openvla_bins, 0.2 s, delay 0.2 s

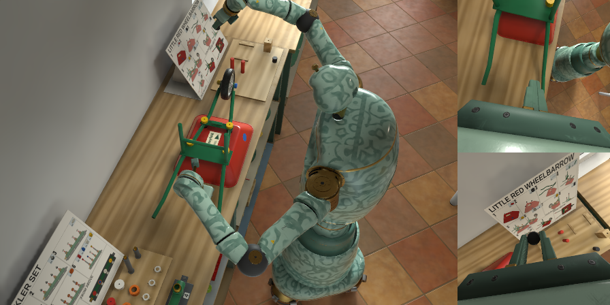R -45 -532 1886, -42 23 88, 62 -63 46, 24. L -97 144 1568, 12 22 97, 95 25 -17, 0. Base. Camera 2391, 0 -59 -80

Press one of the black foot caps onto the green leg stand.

116 163 103 127 120 115 0 128 128 128 128 128 128 0 128 128 128
